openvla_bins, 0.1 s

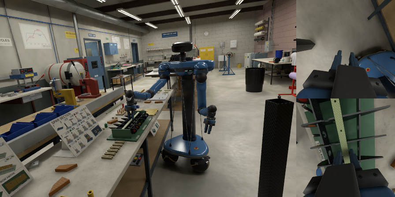R -155 181 1601, 4 100 8, -96 2 28, 26. L 552 315 1639, -19 98 5, -56 -15 81, 27. Base. Camera 1434, -9 -96 -25

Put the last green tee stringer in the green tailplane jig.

127 120 126 128 128 128 71 128 128 128 128 128 128 72 128 128 128
